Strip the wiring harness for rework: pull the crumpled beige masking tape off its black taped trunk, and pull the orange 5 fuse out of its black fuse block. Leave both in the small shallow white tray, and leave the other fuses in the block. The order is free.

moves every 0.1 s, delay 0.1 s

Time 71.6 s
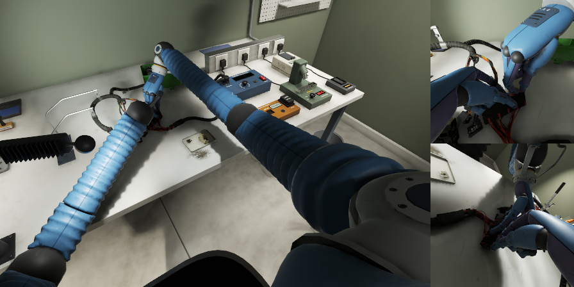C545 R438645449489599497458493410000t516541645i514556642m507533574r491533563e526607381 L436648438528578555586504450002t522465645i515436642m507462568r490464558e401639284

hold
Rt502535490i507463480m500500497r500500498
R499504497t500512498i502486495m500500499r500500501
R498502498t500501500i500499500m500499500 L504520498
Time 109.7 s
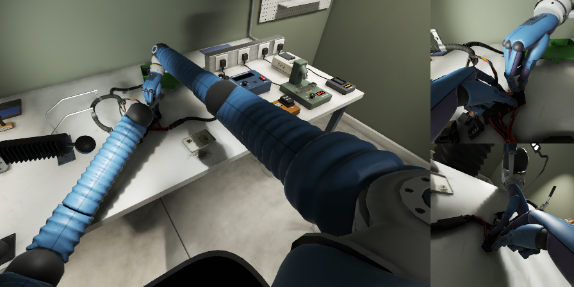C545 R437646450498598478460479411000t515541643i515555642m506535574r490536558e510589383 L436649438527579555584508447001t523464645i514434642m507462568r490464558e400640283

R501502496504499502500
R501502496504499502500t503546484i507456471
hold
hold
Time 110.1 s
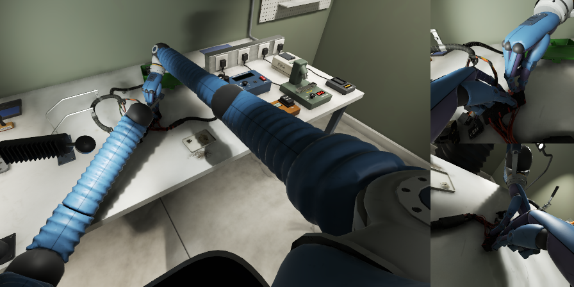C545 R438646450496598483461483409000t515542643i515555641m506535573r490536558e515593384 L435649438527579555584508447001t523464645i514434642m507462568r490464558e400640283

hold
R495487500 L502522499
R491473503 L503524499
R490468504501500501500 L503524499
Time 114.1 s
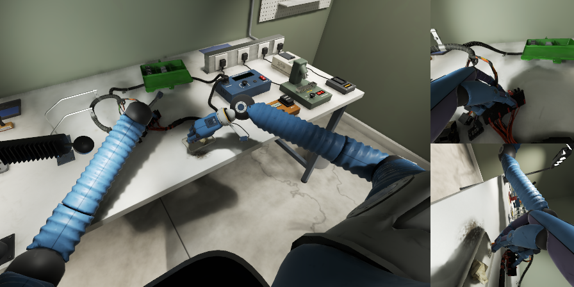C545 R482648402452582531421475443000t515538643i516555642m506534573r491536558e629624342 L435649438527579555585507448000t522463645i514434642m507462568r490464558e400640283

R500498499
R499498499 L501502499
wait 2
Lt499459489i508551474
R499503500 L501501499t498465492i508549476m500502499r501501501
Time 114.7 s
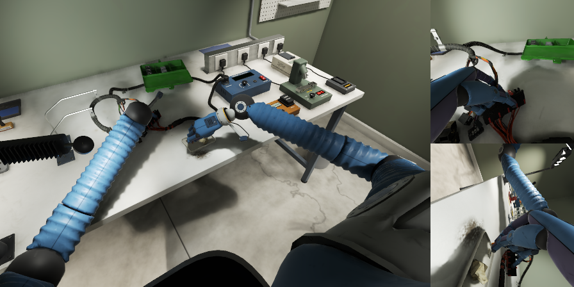C545 R482648402452582531421475443000t515538643i516555642m506534573r491535560e629624342 L435649438527579555585507448000t522463645i514434642m507462568r490464558e400640283

R499507501 L501500498t494489499i504530490m500503504r501503504
R499507500 Lt493513500i502507499m500504510r501502507
R500504500 Lt493519499i502498500m500502507r500504509
Lt492518498i502495500r500502508
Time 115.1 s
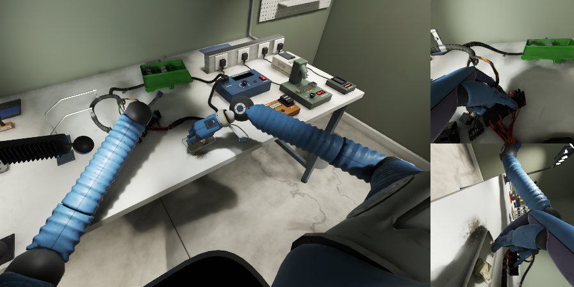C545 R482651402452582531421475443000t515538643i516555642m506534573r491535560e629625341 L435648438527579555585507448003t521470645i513438642m507465572r491467562e400640283

R500500499 L501500499t494514498i501495500m500500503r500501504
Lt497505499r500500504
Lt499502500i500499500r500500505
Lt499500500i500501500m501500503
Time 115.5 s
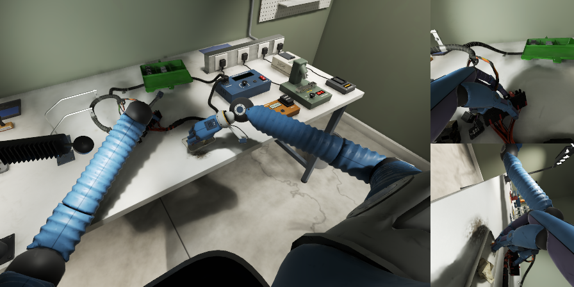C545 R482652402452582531421475443000t515538643i516555642m506534573r491535560e628625341 L435648438527580554585507448020t515484644i515432642m506467576r492468566e400639283

Lr500500506
Rt498503500i500494498m500501498 Lt499503500i500499500r500500507
R499499499t499501500i500498499m500500499 L499500499t499506500i500495500m500500503r499500507
R498499498t500499500i500501500 L498499498t498509499i500490500r499500507
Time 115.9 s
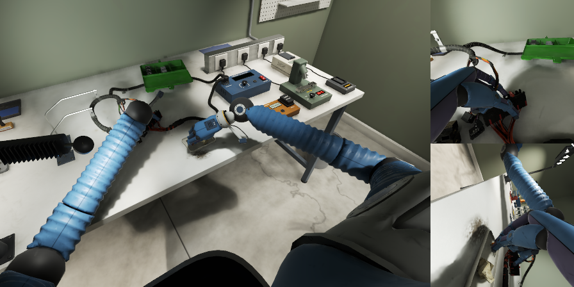C545 R482652402452582531421475443000t515538643i515555642m506534573r491535560e628625341 L435648438526580554585507448020t517484644i515432642m506467576r492469569e400639283

R497498497m500500499 L497498497t498510499i500491500
R496498497 L496496496m500499502
Rt499498500i500500499 L495493495e495498499
R499497498t499496501i500503500 L494490494m500499502
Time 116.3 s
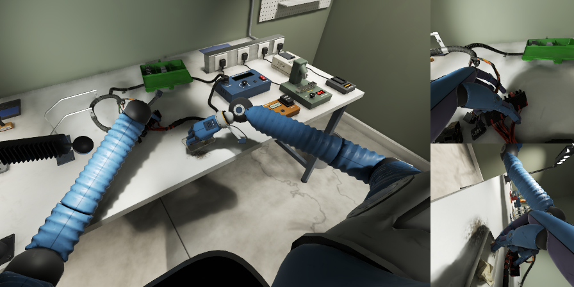C545 R481652402452582531421475443000t516537643i515557643m506534573r491535560e628626341 L434647437526580554585507448034t516494644i515422642m506467579r491469574e399639282

R500494498t499490501i500506500m501500502r500499503 L494486492r500500497
R500490498t499488501i500505500m501500503r500498506 L494485490r501500496
R500483499t499490501i500501500m501501505r500497508 L495482488t499500500r501500496
R502475499t499494500i500498500m500502505r500498506 L496480486
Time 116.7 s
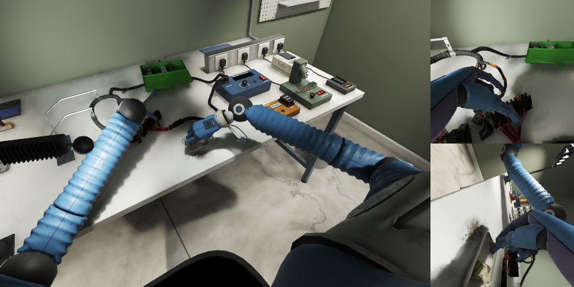C545 R481650401452582531421475443000t516532644i515562642m506532575r491533563e628625341 L432643434527579555585507448036t516496644i515422642m506466580r491469573e396639281

R508466499t498497500i500497500r500499504 L498477483r500500499
R515460500i500497500m500501502r500500502 L501475480e491498497
R523457499i499497500m500501503r500500502 L506475479e493497498
R528459496t499498499 L509477481
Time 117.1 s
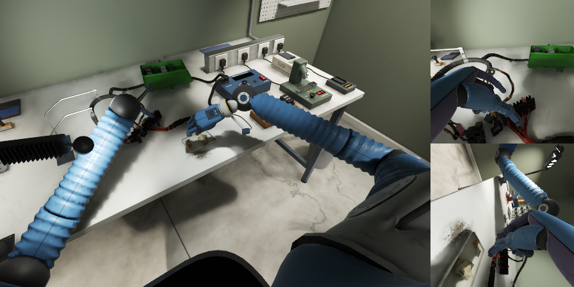C545 R484637402452582531421476443003t516528644i515559643m506533578r491531569e632618344 L431634427527579555585507448036t515495644i515422642m506466580r492469571e392639278

R528467496 L512481486
R523478496 L512486490
R513488498 L507492494
Rm500502502
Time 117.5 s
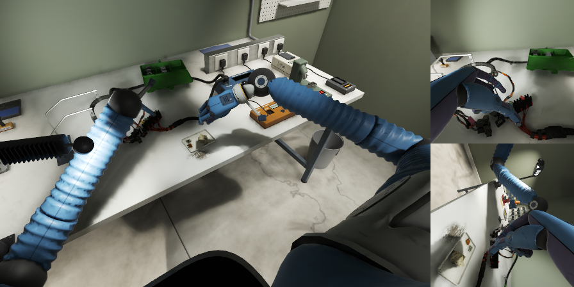C545 R496624401452582531421475443001t517529644i515558643m506533579r491531571e642607342 L435627422527579555585507448036t515495644i515422642m506466580r492469571e392639278

hold
hold
Rm500501503
R500498498
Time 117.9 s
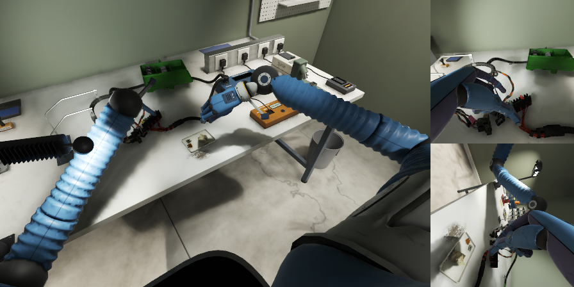C545 R497623401452582531421475443001t517529644i515558643m506533579r491531571e643606342 L436626421527579555585507448036t515495644i515422642m506466580r492469571e392639278

R501498498
R501498498 L500497499
hold
L500498498
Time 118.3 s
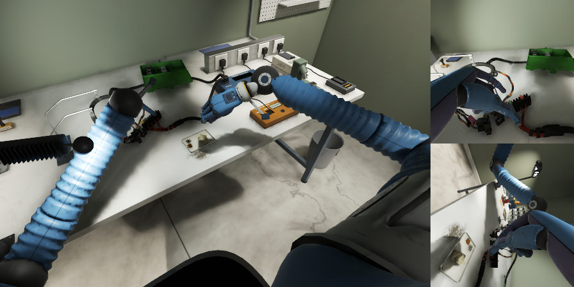C545 R497623401452582531421475443001t517529644i515558643m506533580r491531571e643606342 L436626421527579555585507448036t515495644i515422642m506466580r492469571e392639278

hold
hold
R503496498t498495499i500500499
R506493498t498491499i500504499
R508492498t498487499i500507500
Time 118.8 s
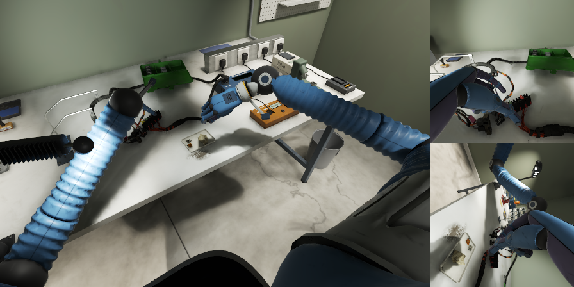C545 R497623401452582531421475443001t517529644i515558643m506533580r491531571e644605341 L436626421527579555585507448036t515495644i515422642m506466580r492469571e392639278

R508493498t498485499i500510500
R508493498t499483498i500511500
R507492498t499486498i500509500
hold
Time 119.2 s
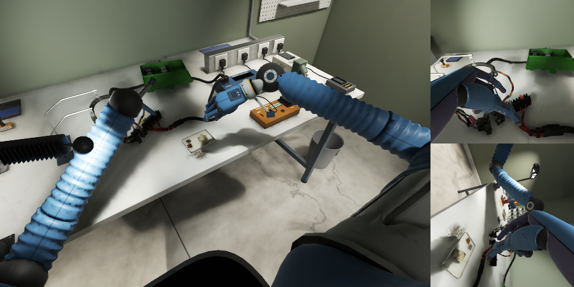C545 R501620400452582531421475443016t516519644i515568642m506533581r491531571e646602340 L436626421527579555585507448036t515495644i515422642m506466580r492469571e392639278

hold
hold
Rm500501500
hold
hold
R500498498
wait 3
Rm500500499
Rt498495499
hold
hold
Rt499496500m501501499
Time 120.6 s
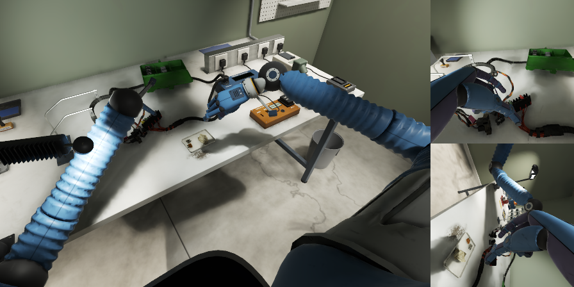C545 R502619400452582531421475443026t516512644i515574642m506534581r491531571e647601339 L436626421527579555585507448036t515495644i515422642m506466580r492469571e392639278

hold
hold
hold
hold
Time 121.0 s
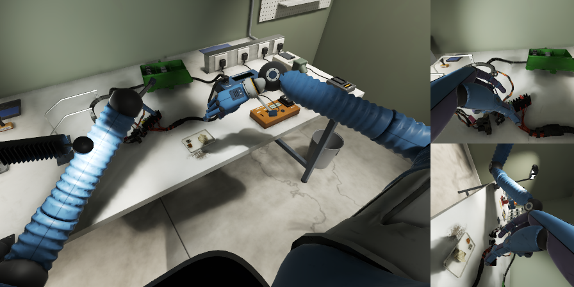C545 R502619400452582531421475443028t516510644i515574642m506534581r491531571e647601339 L436626421527579555585507448036t515495644i515422642m506466580r492469571e392639278

done
